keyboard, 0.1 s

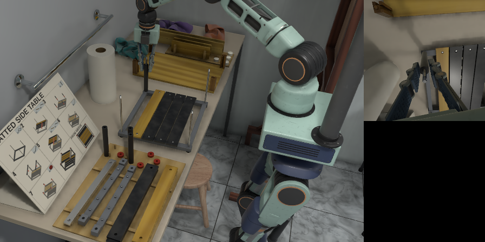R -91 900 1466, -1 100 0, 100 1 -10, 23. Camera 1049, 4 63 78, 100 -7 0

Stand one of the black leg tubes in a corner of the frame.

> z7
